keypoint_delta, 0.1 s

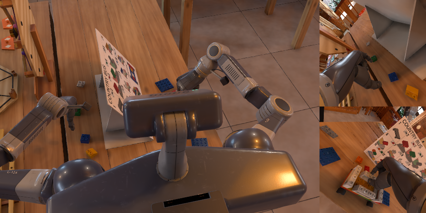R 101 1031 893, -9 99 5, -89 -6 -46, 3, tips 15 34 124, 16 60 125, 6 45 63, -10 43 56, -22 42 51. L -329 1017 791, 0 100 0, 3 0 -100, 48, tips 15 -3 124, 15 -90 125, 6 -43 74, -10 -40 66, -21 -39 59. Base. Camera 1129, 0 77 64, 100 0 0

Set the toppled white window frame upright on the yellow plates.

R500501500505500502497499498t500497500i499502500m500500501r501499500l500499500 L500500500500500496500500505t500500500i500500500m500500499r500500500l501500499 B500500500
